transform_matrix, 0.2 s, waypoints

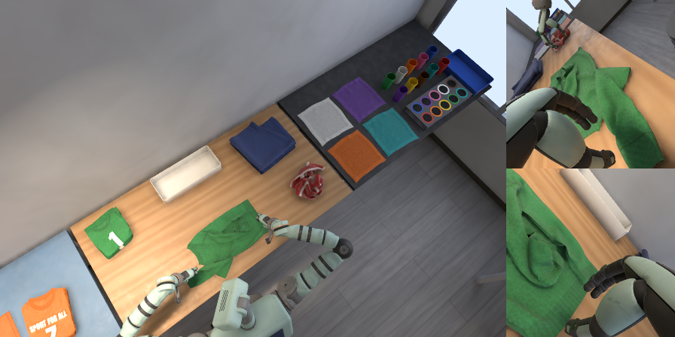R 491 -302 876, 0 -1 -100, 99 17 0, 39, tips 13 14 105, 18 65 105, 4 66 105. L 438 133 873, 0 0 -100, -21 98 0, 38, tips 13 -14 104, 18 -65 105, 4 -66 105. Base. Camera 167 56 2662, 31 -24 -92, -50 -86 5
right matrix: -0.171 0.985 0.003 0.491 0.985 0.171 -0.008 -0.302 -0.009 0.002 -1.000 0.876; gripper: 0.039; thumb: 0.013 0.014 0.105; index: 0.018 0.065 0.105; middle: 0.004 0.066 0.105
left matrix: -0.978 -0.208 0.001 0.438 -0.208 0.978 -0.003 0.133 0.000 -0.003 -1.000 0.873; gripper: 0.038; thumb: 0.013 -0.014 0.104; index: 0.018 -0.065 0.105; middle: 0.004 -0.066 0.105
base: 0.000 0.000 0.000

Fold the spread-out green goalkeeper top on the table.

right matrix: -0.192 0.981 0.004 0.478 0.981 0.192 -0.006 -0.284 -0.006 0.003 -1.000 0.866; gripper: 0.040; thumb: 0.013 0.013 0.105; middle: 0.004 0.065 0.105
left matrix: -0.985 -0.170 -0.002 0.432 -0.170 0.985 -0.003 0.142 0.002 -0.002 -1.000 0.858; gripper: 0.040; thumb: 0.012 -0.013 0.104; index: 0.017 -0.065 0.105
base: 0.000 0.001 -0.001
